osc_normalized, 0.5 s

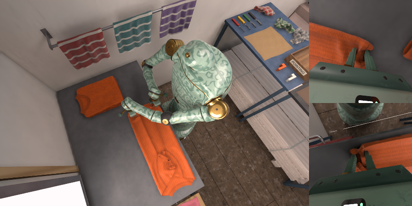R 297 -81 796, 0 4 -100, 0 100 4, 26. L 498 -91 796, 0 4 -100, -1 -100 -4, 26. Base. Camera 522 326 1996, -18 -32 -93, -89 46 1

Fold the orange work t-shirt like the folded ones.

[-0.001, 0.037, -0.002, -0.008, -0.006, 0.002, 0.84, -0.001, 0.035, 0.005, 0.001, 0.000, 0.005, 0.85, 0.000, 0.000, 0.000]
